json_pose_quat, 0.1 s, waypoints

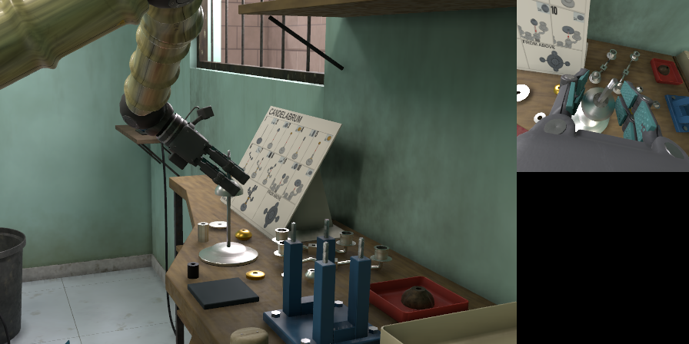R 762 54 987, 75 -17 -64, -22 -97 0, 56. Camera 282 -1122 1259, 41 89 -20, 91 -41 1
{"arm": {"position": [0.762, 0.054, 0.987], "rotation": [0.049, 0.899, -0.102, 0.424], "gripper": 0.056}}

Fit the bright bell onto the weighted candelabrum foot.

{"arm": {"position": [0.761, 0.054, 0.885], "rotation": [0.048, 0.899, -0.101, 0.423], "gripper": 0.051}}
